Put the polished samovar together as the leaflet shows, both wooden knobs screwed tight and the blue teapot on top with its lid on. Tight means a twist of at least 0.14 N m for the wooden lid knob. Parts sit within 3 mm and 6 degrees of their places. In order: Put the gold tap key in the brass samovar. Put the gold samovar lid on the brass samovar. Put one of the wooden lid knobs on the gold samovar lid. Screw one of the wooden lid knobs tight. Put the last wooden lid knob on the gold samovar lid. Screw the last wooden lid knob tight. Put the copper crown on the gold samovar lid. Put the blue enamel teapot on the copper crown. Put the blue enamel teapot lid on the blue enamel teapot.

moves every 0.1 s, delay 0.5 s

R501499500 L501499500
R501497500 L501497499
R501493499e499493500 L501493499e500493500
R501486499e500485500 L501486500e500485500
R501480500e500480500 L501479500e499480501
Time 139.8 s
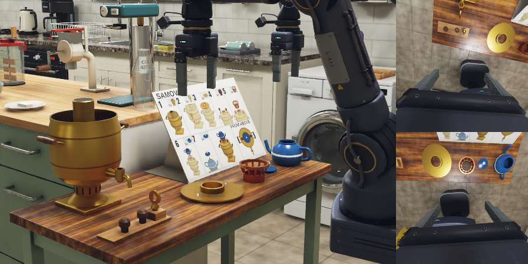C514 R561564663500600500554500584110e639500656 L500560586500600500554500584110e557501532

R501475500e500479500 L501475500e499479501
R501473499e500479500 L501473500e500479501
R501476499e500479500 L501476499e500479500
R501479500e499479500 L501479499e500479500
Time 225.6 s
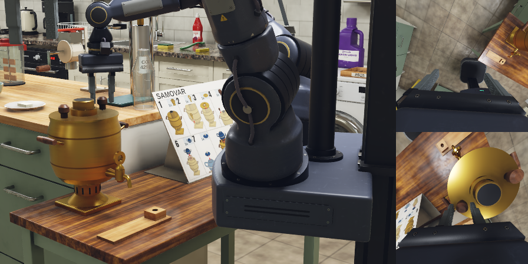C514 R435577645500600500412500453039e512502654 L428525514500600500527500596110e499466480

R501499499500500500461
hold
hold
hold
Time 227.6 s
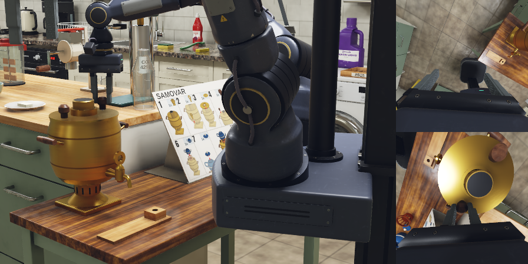C514 R435577645500600500401500517027e511500652 L428525514500600500527500596110e499466480

R501499500499556500500
R501499500499555501500e498495493
R501499500500555500500
R501499500500556500500
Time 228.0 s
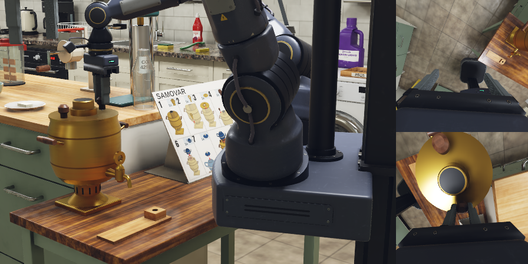C514 R435577645500600500446500584027e510496649 L428525514500600500527500596110e499466480

R501499500500554500500
R501498499500555500500e497495492
R501498500500555501500
R501499500500555501500
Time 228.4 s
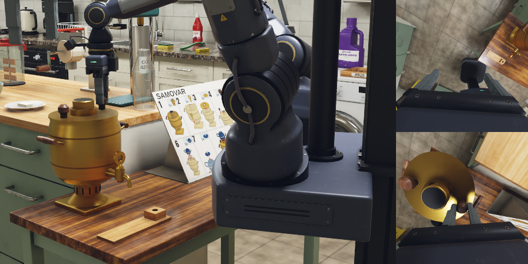C514 R435577645500600500525500597026e509493645 L428525514500600500527500596110e499466480

R501498499499555500500
R501498499499554500500
R501498500500555500500
R501498500500554500500e497497491
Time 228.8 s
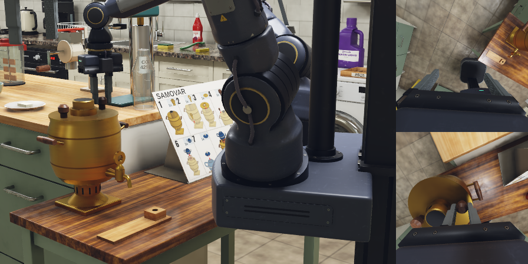C514 R435577645500600500589500546027e508490640 L428525514500600500527500596110e499466480

R501498500500542500500
R501499500500520500500
R501499500500505501500
hold
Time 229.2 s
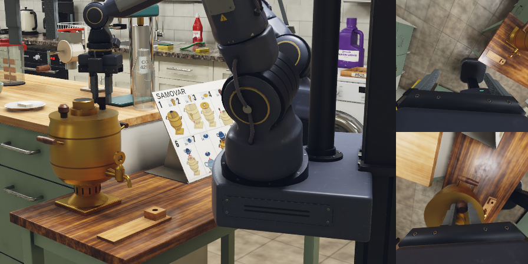C514 R435577645500600500594500465027e507487635 L428525514500600500527500596110e499466480

R501498500500500500500
R501498500500500500513
hold
hold
